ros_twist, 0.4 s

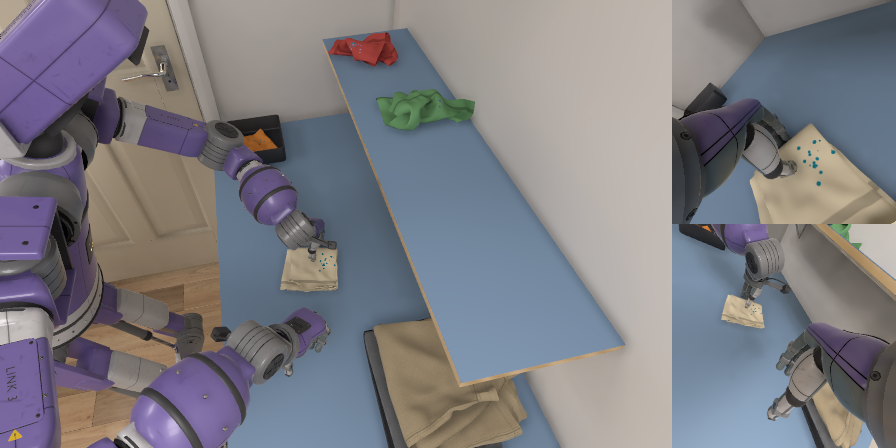R 414 -257 922, 0 0 -100, 72 70 0, 48, tips 9 -4 124, 22 59 126, 4 58 125, -13 59 121. L 495 72 776, -4 -2 -100, -41 -91 3, 34, tips 15 -22 124, 21 -72 126, 4 -71 126, -13 -72 122. Base. Camera 416 -625 1700, 13 64 -76, 97 -23 -3

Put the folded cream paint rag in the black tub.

right_twist: {linear: {x: 0.000, y: 0.000, z: 0.000}, angular: {x: 0.00, y: 0.00, z: 0.00}}
right_gripper: {position: 0.048}
right_thumb: {thumb_x: 0.000, thumb_y: 0.000, thumb_z: 0.000}
right_index: {index_x: 0.000, index_y: 0.000, index_z: 0.000}
right_middle: {middle_x: 0.000, middle_y: 0.000, middle_z: 0.000}
right_ring: {ring_x: 0.000, ring_y: 0.000, ring_z: 0.000}
left_twist: {linear: {x: -0.006, y: -0.012, z: 0.000}, angular: {x: 0.00, y: 0.00, z: 0.00}}
left_gripper: {position: 0.019}
left_thumb: {thumb_x: 0.000, thumb_y: -0.009, thumb_z: 0.000}
left_index: {index_x: 0.000, index_y: 0.014, index_z: 0.000}
left_middle: {middle_x: 0.000, middle_y: 0.017, middle_z: 0.000}
left_ring: {ring_x: 0.000, ring_y: 0.017, ring_z: 0.000}
cmd_vel: {linear: {x: 0.000, y: 0.000}, angular: {z: 0.000}}
